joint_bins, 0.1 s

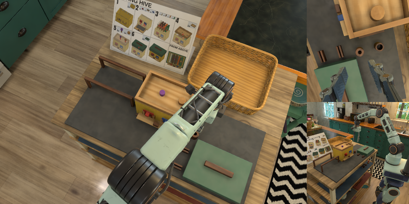R joints 35 36 6 76 -4 67 -103, 527 -295 224, 0 0 -100, 97 -26 0, 49. Torso joints 442. Base. Camera 160 -181 1131, 41 8 -91, 18 -98 0

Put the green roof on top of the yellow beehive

136 127 128 135 129 123 120 90 128 128 128 128
